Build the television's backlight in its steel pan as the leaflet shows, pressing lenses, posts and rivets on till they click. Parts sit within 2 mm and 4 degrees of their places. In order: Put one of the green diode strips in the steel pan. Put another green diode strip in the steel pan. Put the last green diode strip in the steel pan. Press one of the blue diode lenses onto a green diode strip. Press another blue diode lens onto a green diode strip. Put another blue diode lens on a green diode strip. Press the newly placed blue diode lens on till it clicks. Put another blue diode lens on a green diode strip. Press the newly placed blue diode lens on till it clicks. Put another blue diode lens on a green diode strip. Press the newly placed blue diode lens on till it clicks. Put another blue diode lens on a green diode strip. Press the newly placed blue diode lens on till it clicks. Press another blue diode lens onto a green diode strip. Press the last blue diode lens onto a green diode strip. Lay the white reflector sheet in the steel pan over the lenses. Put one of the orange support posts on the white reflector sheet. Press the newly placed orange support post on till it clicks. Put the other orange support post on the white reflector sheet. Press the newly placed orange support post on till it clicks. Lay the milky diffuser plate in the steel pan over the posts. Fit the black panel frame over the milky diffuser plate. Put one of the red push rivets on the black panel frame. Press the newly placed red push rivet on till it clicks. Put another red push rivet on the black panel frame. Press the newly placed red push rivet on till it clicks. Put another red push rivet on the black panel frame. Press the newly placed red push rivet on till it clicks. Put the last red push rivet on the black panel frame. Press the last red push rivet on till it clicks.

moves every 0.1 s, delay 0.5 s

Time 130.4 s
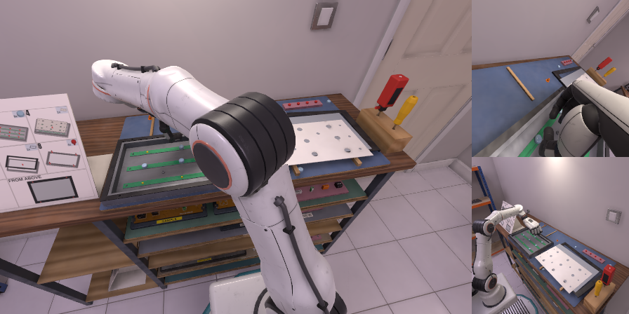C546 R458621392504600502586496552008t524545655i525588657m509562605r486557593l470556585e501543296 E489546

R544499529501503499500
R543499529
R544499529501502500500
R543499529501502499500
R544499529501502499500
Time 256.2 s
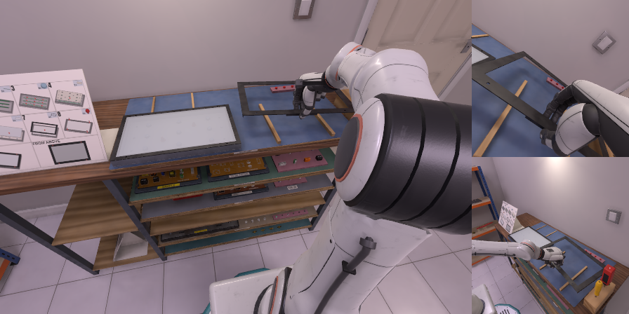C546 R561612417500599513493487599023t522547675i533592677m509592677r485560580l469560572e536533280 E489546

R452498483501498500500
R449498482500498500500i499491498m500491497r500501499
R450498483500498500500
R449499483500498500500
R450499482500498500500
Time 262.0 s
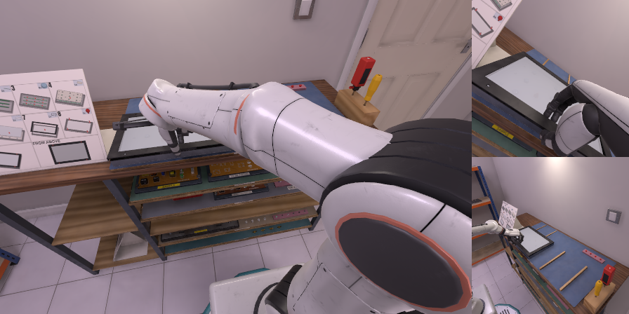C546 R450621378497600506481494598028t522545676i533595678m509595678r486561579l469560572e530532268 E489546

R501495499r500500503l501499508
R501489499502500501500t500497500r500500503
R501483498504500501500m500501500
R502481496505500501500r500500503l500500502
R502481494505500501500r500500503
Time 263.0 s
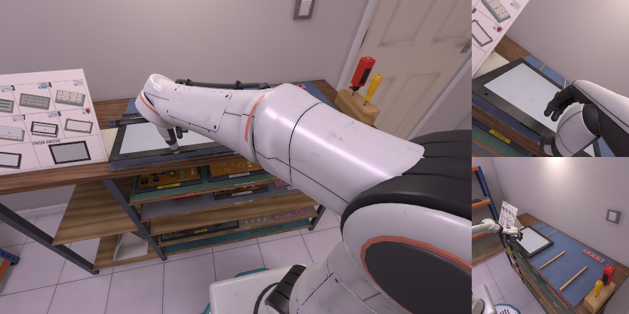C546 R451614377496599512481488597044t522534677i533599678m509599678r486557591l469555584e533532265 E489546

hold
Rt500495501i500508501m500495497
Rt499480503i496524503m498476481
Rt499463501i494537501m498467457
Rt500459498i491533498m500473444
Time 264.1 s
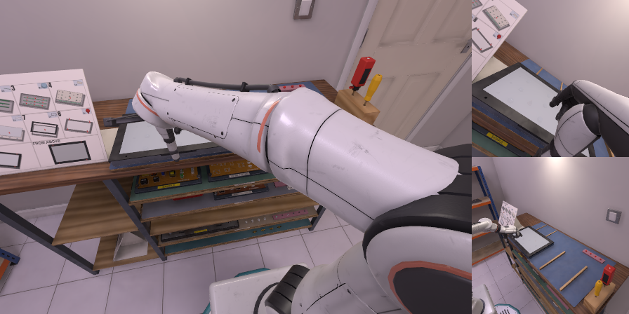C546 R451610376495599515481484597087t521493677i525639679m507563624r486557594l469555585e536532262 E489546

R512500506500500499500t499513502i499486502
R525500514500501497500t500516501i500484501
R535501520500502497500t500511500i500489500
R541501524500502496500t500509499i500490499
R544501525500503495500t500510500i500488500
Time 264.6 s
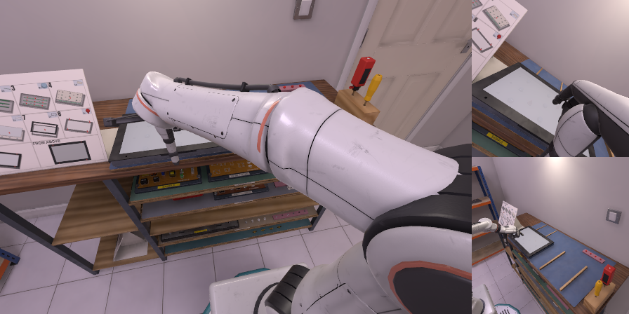C546 R451610376495599515481484597099t522484675i522648676m509562606r486557594l469555585e536532262 E489546

R545501525500503495500t500512500i500488500
R544501525500503495500t500512500i500487496
R544501526500503495500t500510500i500488490
R544502526500503495500t500509496i501488482
R545502525500503495500t500509490i502489483
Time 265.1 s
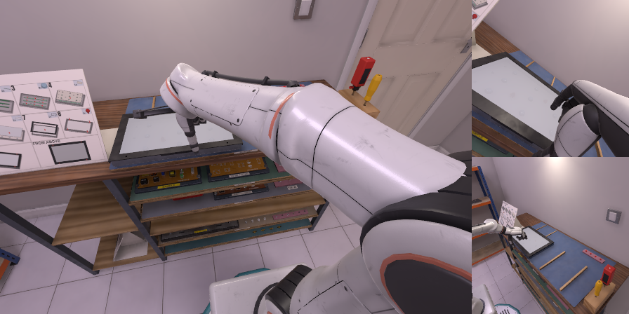C546 R467611385501599514482486597068t521504677i521626678m509562606r486557594l469555585e536533261 E489546

R544501525500503495500t501510482i502490489
R544501525500503494500i502490497
R543501526500503494500t501504490i502490500
R543501525500503495500t501507494i500495500
R544502525500503495500t501511497i500494500
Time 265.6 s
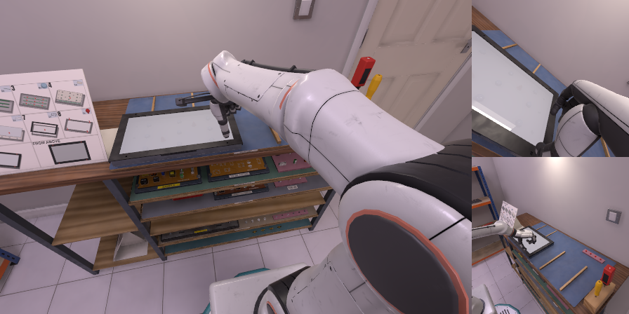C546 R492612399510599512486489598040t521522675i522604663m509562606r486557594l469555585e533532264 E489546

R545502525500503494500t501510498
R544502526500503494500t501507500
R543501525500503495500t501504500
R543501525500503495500t500499499i500497498m500500499r500500499l501500499
R544501525500503495500t500499500i500499500m499500500r499500500l501500500
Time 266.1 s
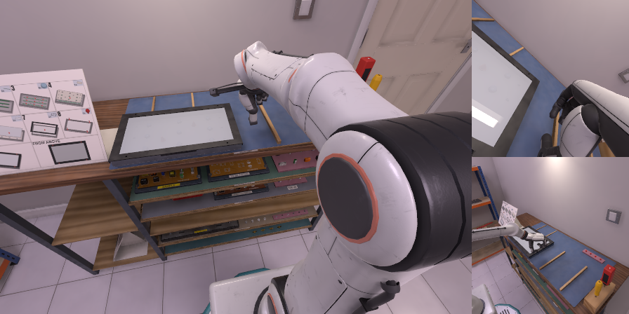C546 R516613413519598510490492599021t523534656i525590657m509562606r486557594l469555585e530532273 E489546

R542501525500503495500t500504500
R541501524500503495500t501504499i501498499m500501500r500500499l500500499
R534501520500502495500t500503500i500500499m500500501r500501500l500501500
R525501515500502496500t500502500i500501500
R514500508i499501501r500500501l500500501
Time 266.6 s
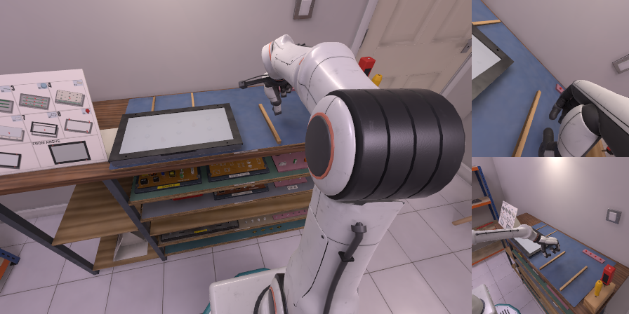C546 R540614427527596506495495600010t524542654i525586656m509562605r486557594l470555584e531535286 E489546

hold
hold
hold
hold
hold
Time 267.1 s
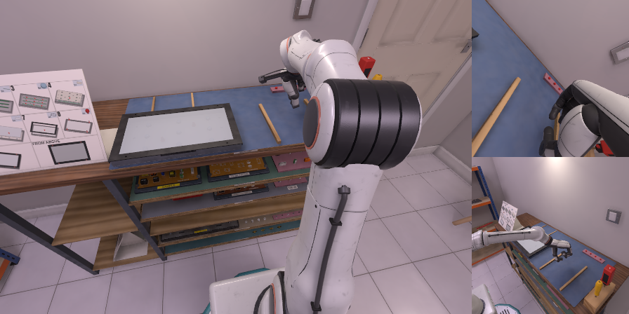C546 R559615437534594503499497600007t524546655i525586656m509561606r486558594l470556585e534539299 E489546

R499499499
R498498498
hold
R500499499
hold
hold
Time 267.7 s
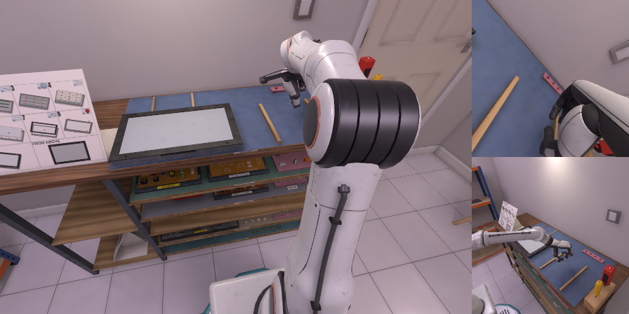C546 R559615438534594504499496600006t524547655i525587657m509561606r486557594l469555585e534539300 E489546

Ri501500500 B504500500
B514498500
B529495500
Ri499500500 B543493500
B552492500
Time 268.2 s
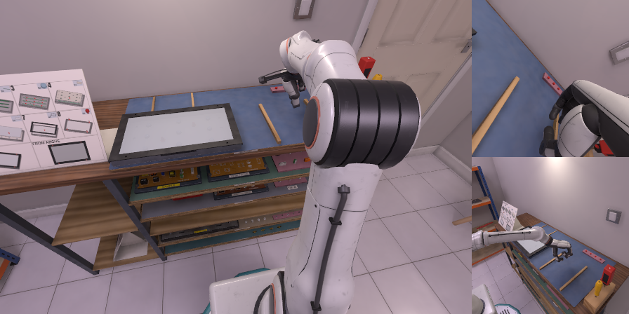C546 R559615438534594504499496600006t524547655i525587657m509561606r486557594l469555585e534539299 E489546

B554492500
B550493500
B541494500
B527496500
B511498500
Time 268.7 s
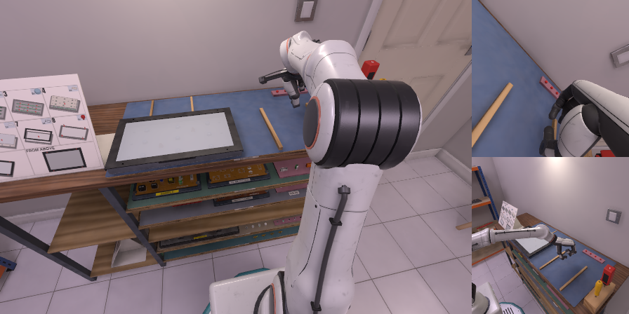C546 R559615438534594504499496600006t524547655i526587657m509561606r486557594l469555585e534539300 E489546

hold
hold
hold
hold
hold
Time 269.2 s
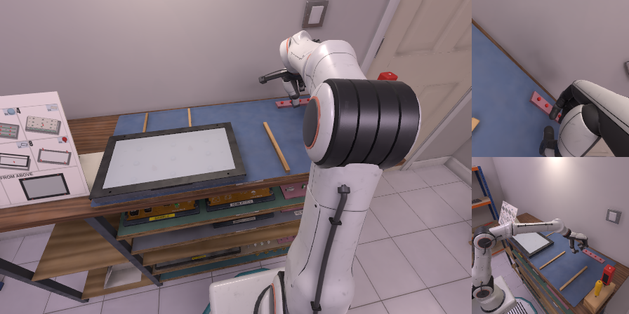C546 R559616437534594503499497600006t524547655i525587657m509561606r486557594l469555585e534539298 E489546

hold
hold
R498504512500499500500
R495510527500498500500
R493515536500498500500
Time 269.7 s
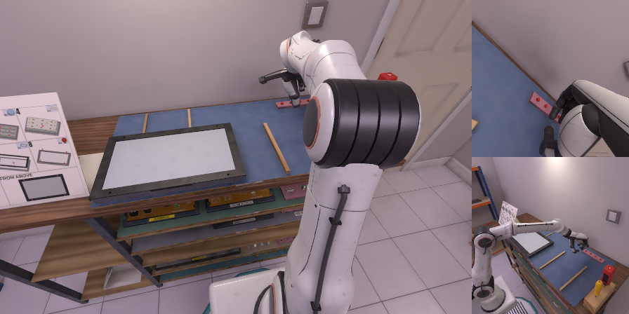C546 R559615437534594504499496600006t524547655i525587657m509561606r486557594l469555585e534539299 E489546

R493514538501497500500
R494512533
R496509525501498500500
R497503513
R499500503
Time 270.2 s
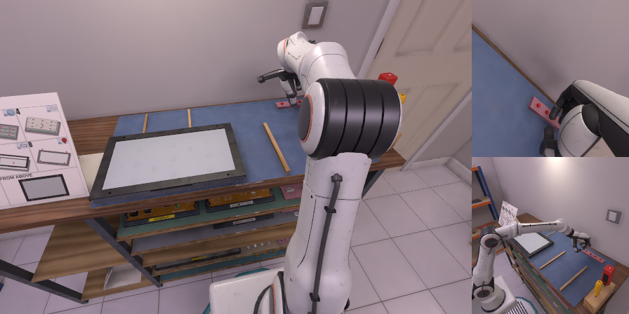C546 R557618445534594504497497600006t524547655i525587657m509561606r486557594l469555585e534541305 E489546

R500498499
hold
hold
Ri501500500
R500498499
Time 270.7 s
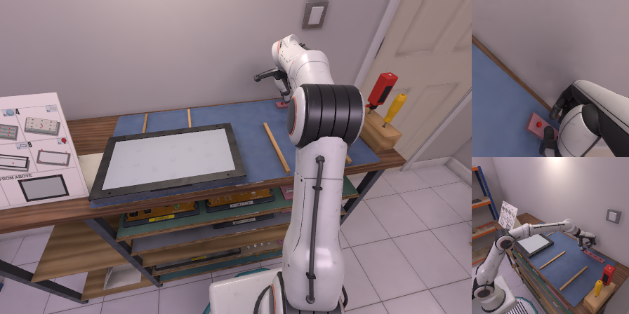C546 R555624459534594504494497600006t524547655i525587657m509561606r486557594l469555585e534551320 E489546

R501498499
Ri499500499
hold
Ri499500500
hold
R498503498
R495510497
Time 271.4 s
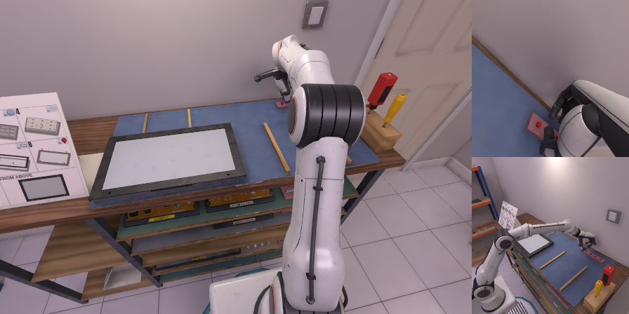C546 R555623459534594505494496600006t524547655i526587657m509561606r486557594l469555585e534550320 E489546

R494514497
R496513498
R498508499
R500504499
R500502499
hold
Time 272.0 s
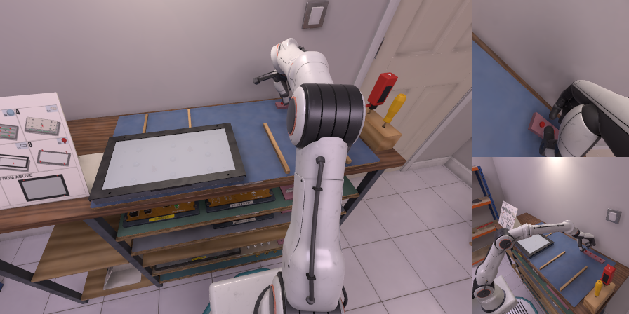C546 R554626458534594505494496600006t524547655i525587657m509561606r486557594l469555585e534550319 E489546

hold
Rt500503500i500497500
Rt500505500i501495500
Ri501495500
Rt500503500i501494500
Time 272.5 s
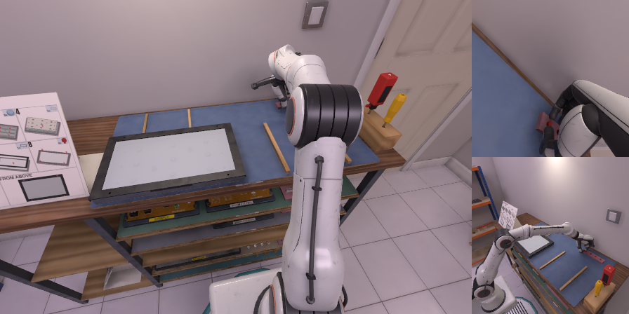C546 R553630458534594505494496600006t524547655i525587657m509561606r486557594l469555585e534550320 E489546

Rt500503500i500494500
Ri500494500
Rt500499500i500499499
Rt501501498i501497497m500501499r500500498l501500499
Rt501503498i501495497m500500495r500500496l501501496
Rr500500496
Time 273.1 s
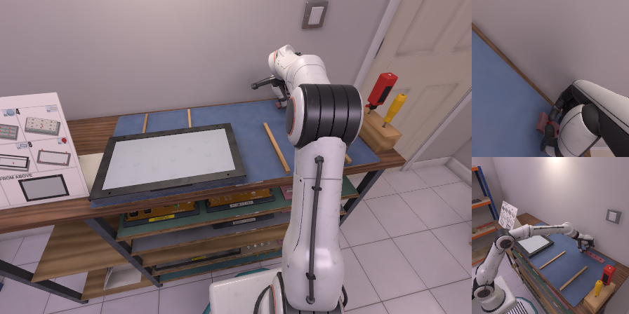C546 R553630458534594505494496600000t524552655i526582657m509561606r486557594l469555585e534550320 E489546

Rm500500495r500500496l501501496
Rm500500495r500500496l501501496
Rr500500496
R500499498m500500496r500501496l500501497
R500498498m500500496r500501496l500501497
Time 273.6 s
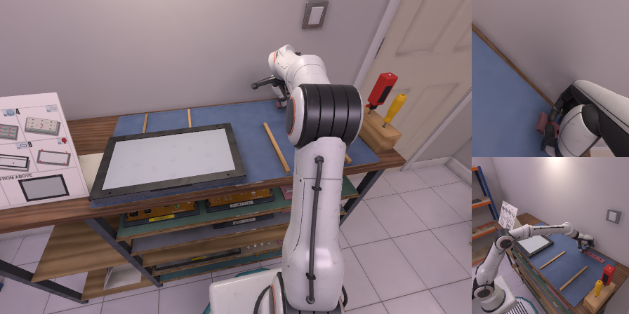C546 R553630458534594505494496600000t525552654i526580657m509562604r486557592l470556583e534550320 E489546

hold
R500495499t500503498m500501497r499501497l500501498
R501493499
R500491499
R499489498t500502499m500501499r500502499
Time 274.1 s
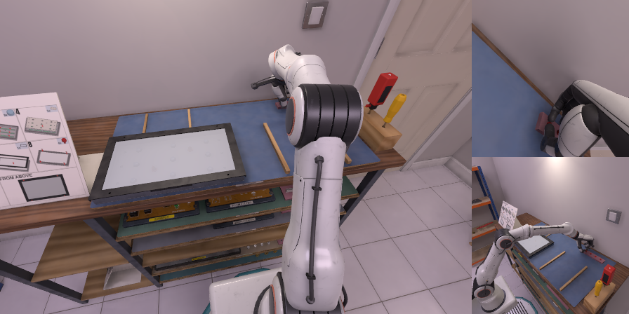C546 R553630458534594505494496600000t525552655i526580657m509562596r486557586l470557578e534550320 E489546

R495483495t500502500i500498499
R489479491t500500502i500500501m500499514r500498512l501496510
R478479484t500502502i500499502
R467484477t500503501
R461489473t500504500i500498500
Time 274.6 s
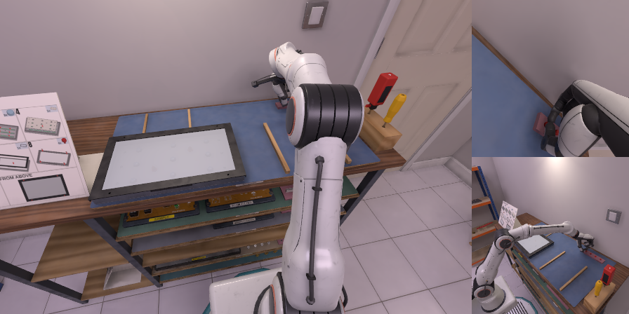C546 R553628458534594505494496600000t525554653i527576656m509563592r486558582l469559575e534550319 E489546

R461494472t500502499i500497498m500500499r500501500l500501500
R477497482t500502499i500496498m500500496r500501497l501501497
R493499494m500500495r500500496l501501496
Rm500500496r500500496
Rm500500496r500501496l500501497
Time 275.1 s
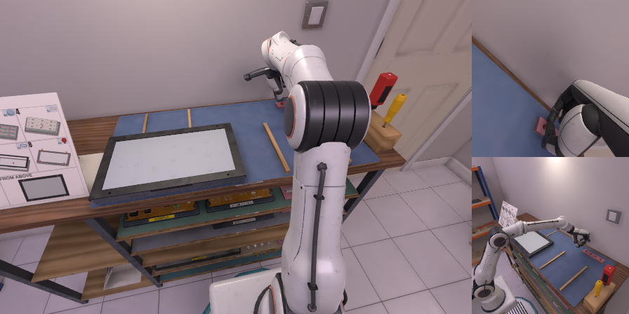C546 R544619452534594506494496600000t525556655i527575658m509561605r486557593l470555584e531545312 E489546

Rl500501497
R506499502t500501499i500499499l500500498
R519499509t500497499i500504499m500500502r500500502l501499502
R533499516t500492500i499510500m500500503l501498504
R543500521t500490501i499512500r500501505l500499506
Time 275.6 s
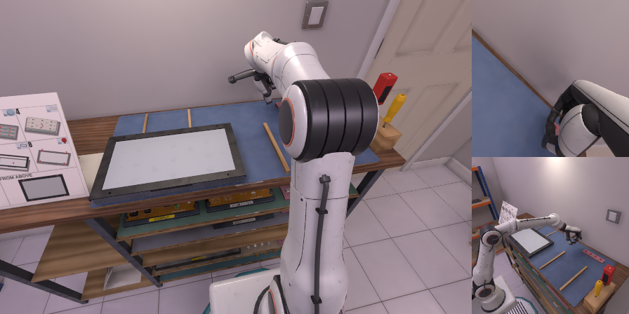C546 R533617445534594506494496600000t525557655i526574657m509562600r486557590l470556581e528542306 E489546

R548500523t500493500m499500503r500500503l500500503
R547503523i499504500m499500503r500500503l500500502
R542507520t500499500m500500503r500499502
R530514514m500500503
R518515508
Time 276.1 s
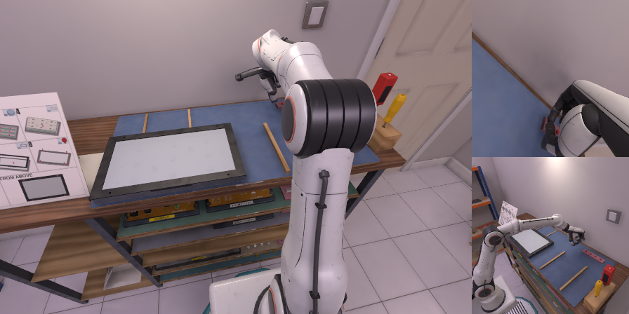C546 R541617449534594505494497600000t525554654i526578656m509562600r486558589l470556581e530543309 E489546

R507508503
hold
hold
hold
R497507498
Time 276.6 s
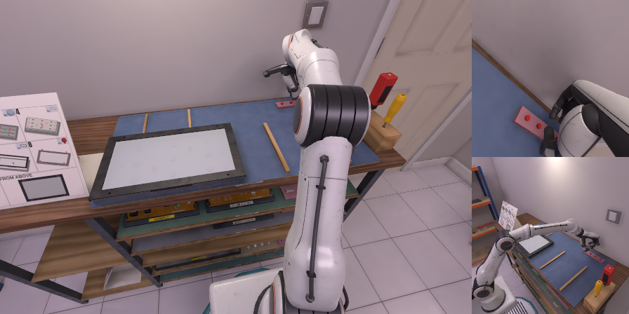C546 R562620459534594504494497600007t524547654i525587657m509562604r486558593l469555584e537552321 E489546

R495514497
R495515497
R497509499
R499505499
R500503499
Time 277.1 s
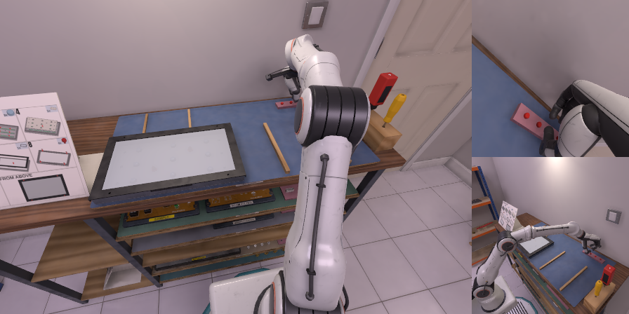C546 R565623461534594505494497600007t524546655i525588657m509561605r486557594l469555584e538552322 E489546

hold
hold
Rt500503500i500498500
Rt500505500i501495500
Rt500505500
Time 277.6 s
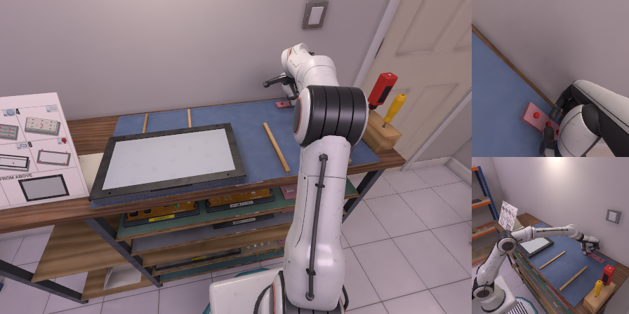C546 R563630460534594505494496600007t524546655i525588657m509561605r486557594l469555584e537552322 E489546

Ri501495500
Rt500503500i500495500
Ri500495500
Rt500503500i500495500
Rt500499499i500499499
Rt501502498i501496497m500500498r500500498l501501499
